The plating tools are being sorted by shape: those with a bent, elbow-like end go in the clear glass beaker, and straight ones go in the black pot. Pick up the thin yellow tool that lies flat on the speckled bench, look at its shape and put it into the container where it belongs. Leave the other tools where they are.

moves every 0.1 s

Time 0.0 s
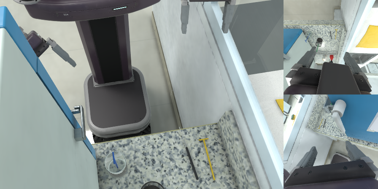C563 R444657343560573469429533438094e412551384 L540636363502590456600496497094e508539431

hold
L501506497501500501500
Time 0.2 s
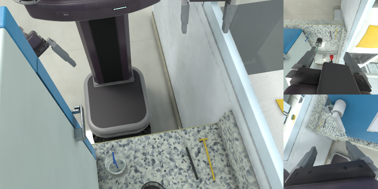C563 R444657343560573469429533438094e412551384 L540636363502590456600496497094e508539431

L504516492502500502500
R500499500 L509526484503499503500
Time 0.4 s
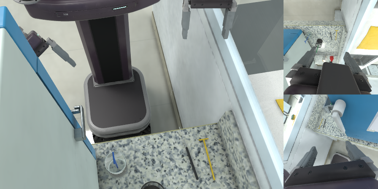C563 R444658343561573469429533438094e412551384 L541641361500591458600498497094e511540427

L512536479504498503494
L513542476504498503500
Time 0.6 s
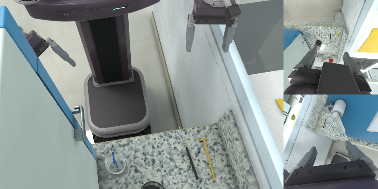C563 R444657343560573469429533438094e412551384 L543647357499592461600500499088e518542417

L513545475504498503489
R500500501 L512545475503498503500
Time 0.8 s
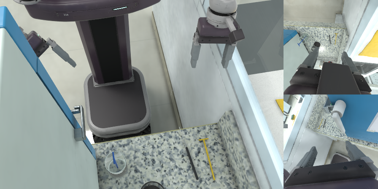C563 R444657342560574469429533438094e412551384 L547660350496594465600504500077e526547405

L511545476501498502485
L511545476500498500500
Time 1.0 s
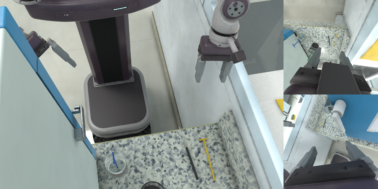C563 R444658342560574469429533438094e412551384 L549671344495594466600506502062e532554396

L510545476500497500486
L510545477499497500500
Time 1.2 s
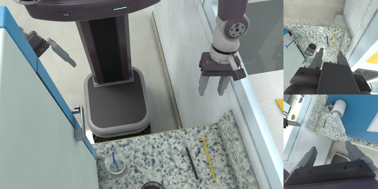C563 R444658343560574469429532438094e412551384 L552681339495594467600506504048e536563388

L509546477499497499488
L508547476498497498500
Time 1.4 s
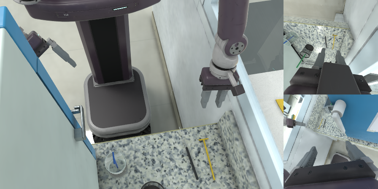C563 R444658342560574469429532438094e412551384 L553692333497594467600506506036e539573381

L508547476497497498494
L507547477496497497500
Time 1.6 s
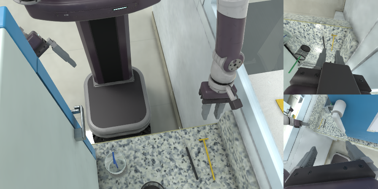C563 R444658342560574469429532438094e412551384 L555703328498594465600505508030e541584377

L507546478496496497500
L506545479495496497500
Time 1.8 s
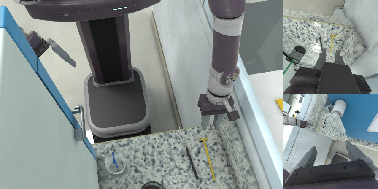C563 R444658343560574469429532438094e412551384 L556714323501593463599503510030e541595374

L506543480494497496500
L505536483495497496500
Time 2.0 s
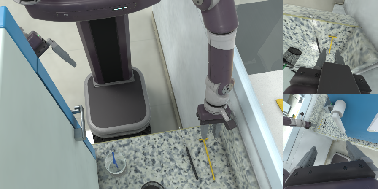C563 R444658343560574469429532438094e412551384 L557723319504592460599501512030e540607373

L504526488495497497500
L502514493
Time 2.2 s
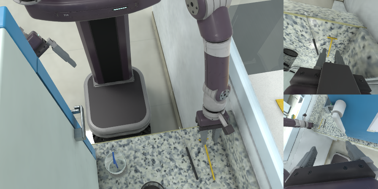C563 R444658342560574469429533438094e412551384 L558729317506591458599500514030e539615373

hold
L500499500
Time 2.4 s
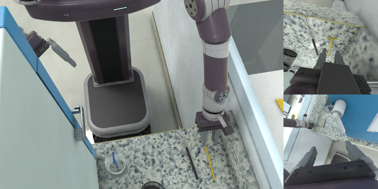C563 R444658343560574469429533438094e412551384 L558729316506590457599500514030e539617374

hold
hold
hold
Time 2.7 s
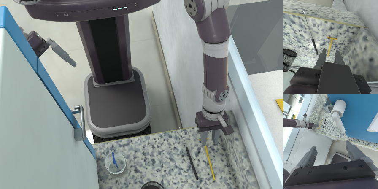C563 R444658343560574469429533438094e412551384 L558729316506590457599500514030e538618374

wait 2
L500498501
hold
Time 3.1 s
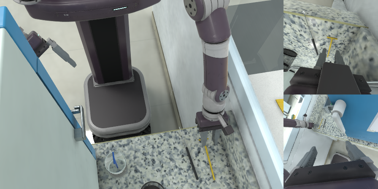C563 R444658343560574469429533438094e412551384 L558729316506590457599500514030e538617374

hold
L499500500
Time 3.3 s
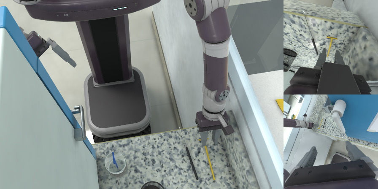C563 R444658343560574469429533438094e412551384 L558729316506590457599500514030e538617374

L498508500
L498516499
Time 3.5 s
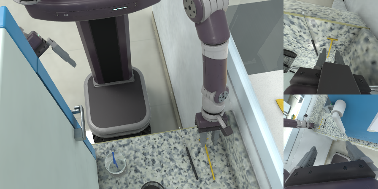C563 R444658343560574469429533438094e412551384 L558731316506590457599500514030e538619373

L498519499
L499519500
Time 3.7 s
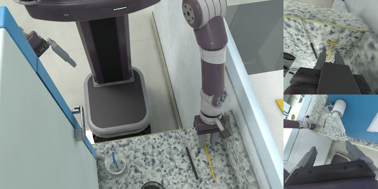C563 R444658342560574469429533438094e412551384 L558736315506590457599500514030e538623373

L499514501
L499508502
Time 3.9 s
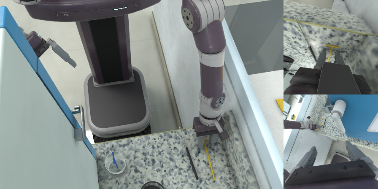C563 R444658342560574469429533438094e412551384 L558739315506590457599500514030e538627373

L500503501
L500501501
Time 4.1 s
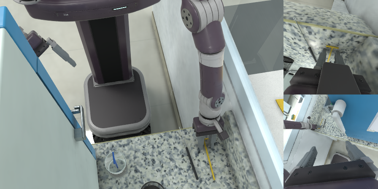C563 R444657343560573469429533438094e412551384 L558739316506590457599500514030e538628373

hold
L500501501500500500470
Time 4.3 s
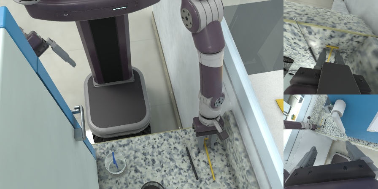C563 R444658343560574469429533438094e412551384 L558739316506590457599500514030e538628373

hold
hold
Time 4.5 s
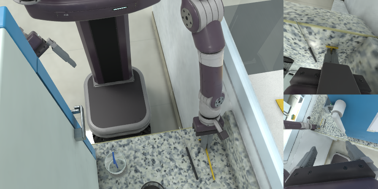C563 R444658343560574469429533438094e412551384 L558739316506590457599500514005e538628373

hold
L500499500
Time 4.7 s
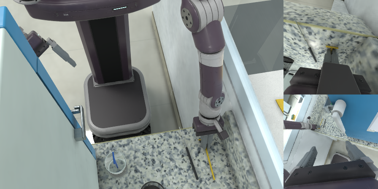C563 R444658343560573469429533438094e412551384 L558739316506590457599500514005e538628373

L500490500
L500479500
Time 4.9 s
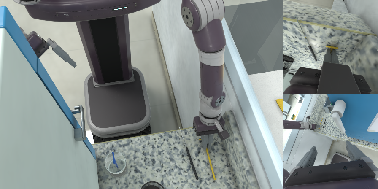C563 R444658342560574469429533438094e412551384 L558736315506590457599500514005e538626373

L499475501
L499478501
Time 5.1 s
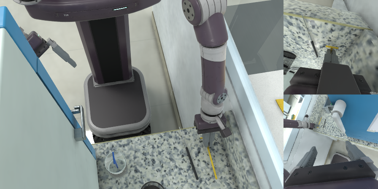C563 R444658343560574469429533438094e412551384 L558731315507590457599500514005e538621374

L499487501
hold
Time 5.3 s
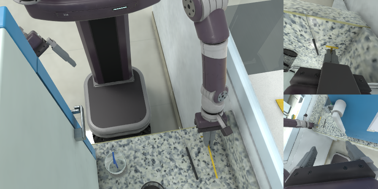C563 R444658343560573469429533438094e412551384 L557729316506590457599500514005e538618373

L500499500
hold
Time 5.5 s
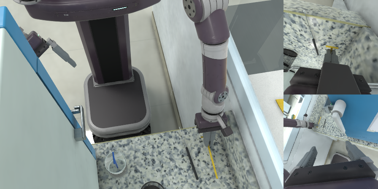C563 R444658342560574469429533438094e412551384 L558729315506590457599500514005e538618373

L499498501500501500500
L497497501501503497500
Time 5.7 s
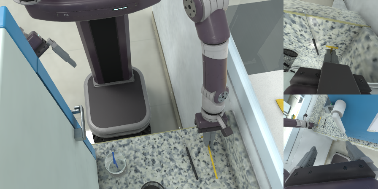C563 R444658342560574469429533438094e412551384 L557729315506590457599499513005e538618373

L495495500502506495500
L493493498503509492500
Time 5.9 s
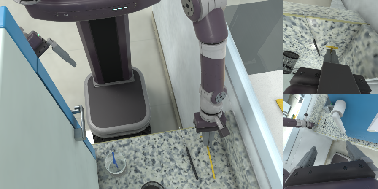C563 R444658343560574469429533438094e412551384 L556728315508591458600494507005e537617373

L490492497505512490500
L489491497505513489500
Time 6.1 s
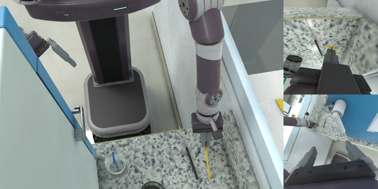C563 R444658343560574469429533438094e412551384 L554726314512591461599486497005e534615371

L489491498505513488500
L489491498504513488500
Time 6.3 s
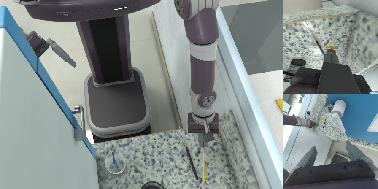C563 R444658342560574469429533438094e412551384 L552724313517591462596477487005e531613370

L489491498504514488500
L490491498504514488500
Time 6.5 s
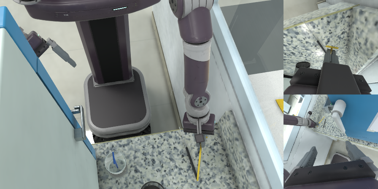C563 R444658343560574469429533438094e412551384 L549723313521590463592469476005e528612370

L490491498504514489500
L490491498503514489500
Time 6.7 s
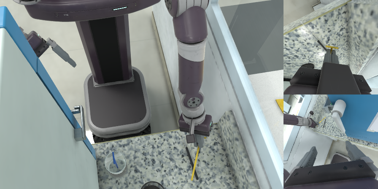C563 R444658343560574469429533438094e412551384 L547721312525590463586462465005e525610369

L489491498503514488500
L490491498502514488500
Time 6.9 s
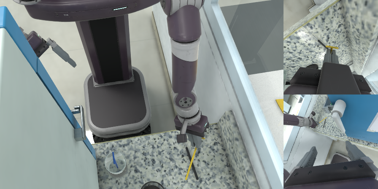C563 R444658342560574469429533438094e412551384 L545719312529588462577455456005e522609369

L490491499502514488500
L490491498502514489500
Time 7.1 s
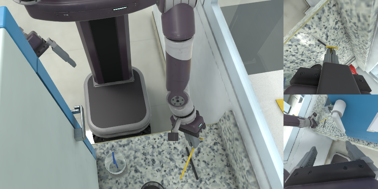C563 R444658343560574469429533438094e412551384 L542717311533585460568449447005e519608370

L490491498502514489500
L490491498502514488500
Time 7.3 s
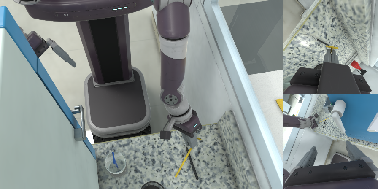C563 R444658343560574469429533438094e412551384 L540715310536583457557444439005e517607370

L489490498502514488500
L489490498502514489500
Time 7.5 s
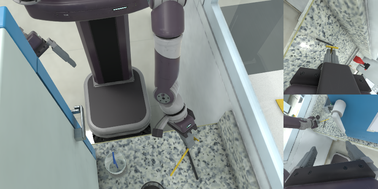C563 R444658342560574469429533438094e412551384 L538714310538581455547442434005e514607371

L490490498501514489500
L489490498501515489500
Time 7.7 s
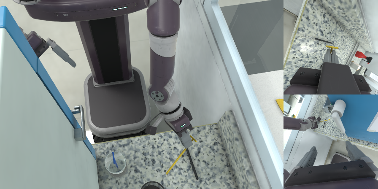C563 R444658342560574469429533438094e412551384 L535711309540577451532438428005e512606371

L489490498501515489500
L489491498500515489500
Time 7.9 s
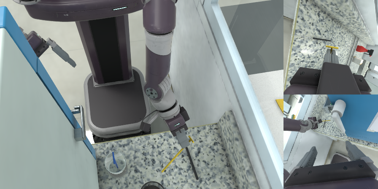C563 R444658343560574469429533438094e412551384 L533709309540574447518437425005e510605372

L489490497500515489500
L488490497500514489500
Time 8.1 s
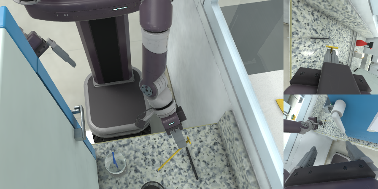C563 R444658343560574469429533438094e412551384 L530707308540571442503436423005e508605373

L488490498500514489500
L488490498500515489500
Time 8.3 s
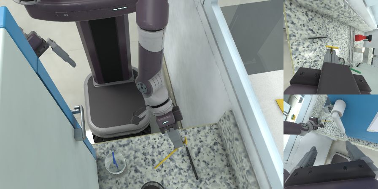C563 R444658342560574469429533438094e412551384 L528705307540567438489436424005e506604374

L487490499500515490500
L486490499500515490500
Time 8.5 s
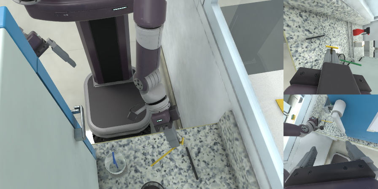C563 R444658343560574469429533438094e412551384 L524703307537564433476438426005e505603376

L487489498499515489500
L487490499499516489500
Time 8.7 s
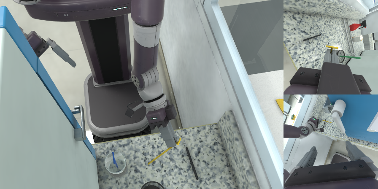C563 R444658343560574469429533438094e412551384 L521700306535561429462440430005e504603377

L486490499499516490500
L485490499499515490500
